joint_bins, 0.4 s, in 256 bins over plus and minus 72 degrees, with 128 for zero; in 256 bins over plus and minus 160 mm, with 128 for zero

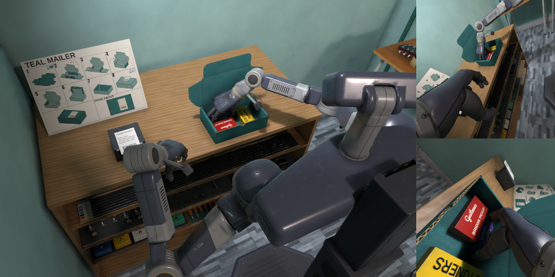R joints 12 74 -75 55 91 -59 -60, 615 35 852, 26 0 -97, 0 100 1, 83, tips 15 -3 125, 23 97 127, 6 93 126, -10 43 56, -22 42 51. L joints 95 69 -42 112 111 -105 -25, 310 346 1038, 6 -6 -100, -70 71 -9, 59, tips 15 -10 124, 24 -84 125, 7 -84 125, -10 -40 67, -21 -38 59. Torso joints 501. Base. Camera -267 511 1839, 60 -28 -75, -41 -91 1

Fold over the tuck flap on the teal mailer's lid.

128 135 132 131 129 120 133 230 128 127 128 128 128 128 128 134 128 128 128 131 128 127 130 128 128 128 128 128 128 128 157 128 128 128 128 128 128 128 128 128 128 128 128 128 128 128 128 128 128 128
